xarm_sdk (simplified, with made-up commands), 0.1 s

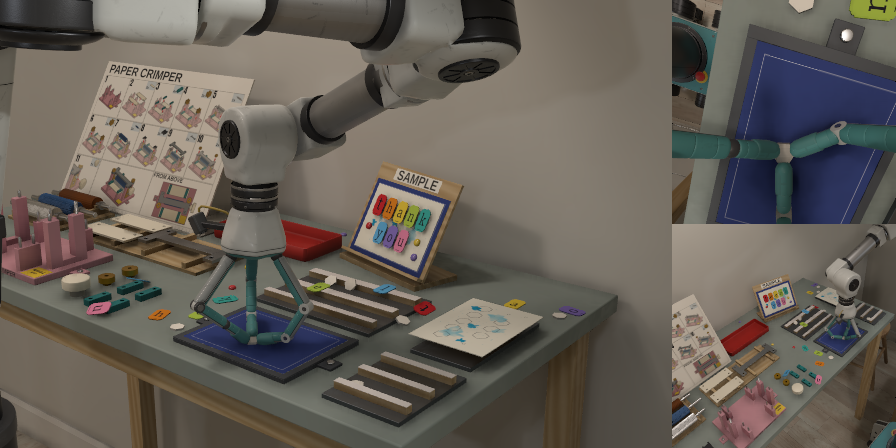R 404 0 -13, -5 1 -100, 98 -19 -5, 11, tips 0 -11 166, 11 6 167, -11 6 167. Base. Camera -344 -830 510, 71 64 -29, 67 -74 0
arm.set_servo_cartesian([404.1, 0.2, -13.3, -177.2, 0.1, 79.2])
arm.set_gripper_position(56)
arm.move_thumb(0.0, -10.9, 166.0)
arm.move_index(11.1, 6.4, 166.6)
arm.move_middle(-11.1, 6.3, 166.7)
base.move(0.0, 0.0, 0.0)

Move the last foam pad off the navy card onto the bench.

arm.set_servo_cartesian([403.9, 0.6, -14.3, -177.3, 0.2, 79.2])
arm.set_gripper_position(0)
arm.move_thumb(0.0, -5.9, 163.1)
arm.move_index(3.1, 1.4, 162.7)
arm.move_middle(-3.1, 1.3, 162.7)
